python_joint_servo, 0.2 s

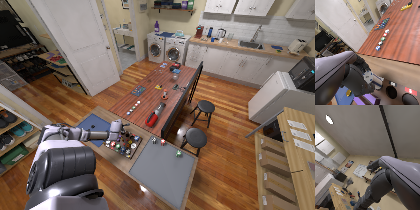R joints -52 32 129 -120 -32 141, 317 -250 428, 88 0 -47, 47 0 88, 96, tips 15 -12 123, 26 105 124, 5 106 125, -16 106 122, -40 102 103. L joints -47 52 93 2 -55 121, 170 650 149, 1 0 -100, -8 -100 0, 32, tips 15 -22 124, 22 -69 125, 5 -69 125, -12 -42 56, -28 -40 51. Torso joints 787. Base. Head 59 48. Camera 200 68 998, 34 57 -74, 86 -51 0
right.servo_j([-0.906, 0.553, 2.252, -2.099, -0.560, 2.468])
right.gripper.move(0.096)
right.move_thumb(0.015, -0.012, 0.123)
right.move_index(0.026, 0.105, 0.124)
right.move_middle(0.005, 0.106, 0.125)
right.move_ring(-0.016, 0.106, 0.122)
right.move_little(-0.040, 0.102, 0.103)
left.servo_j([-0.828, 0.913, 1.626, 0.033, -0.953, 2.114])
left.gripper.move(0.032)
left.move_thumb(0.015, -0.022, 0.124)
left.move_index(0.022, -0.069, 0.125)
left.move_middle(0.005, -0.069, 0.125)
left.move_ring(-0.012, -0.042, 0.056)
left.move_little(-0.028, -0.040, 0.051)
torso.move(0.787)
base.move(0.000, 0.000, 0.000)
head.move(1.034, 0.841)

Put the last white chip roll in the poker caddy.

right.servo_j([-0.906, 0.552, 2.252, -2.098, -0.560, 2.467])
left.servo_j([-0.720, 0.814, 1.490, 0.022, -0.931, 2.059])
left.gripper.move(0.017)
left.move_thumb(0.016, -0.039, 0.120)
left.move_index(0.022, -0.063, 0.124)
left.move_middle(0.005, -0.060, 0.123)
left.move_little(-0.027, -0.040, 0.051)
head.move(1.031, 0.841)
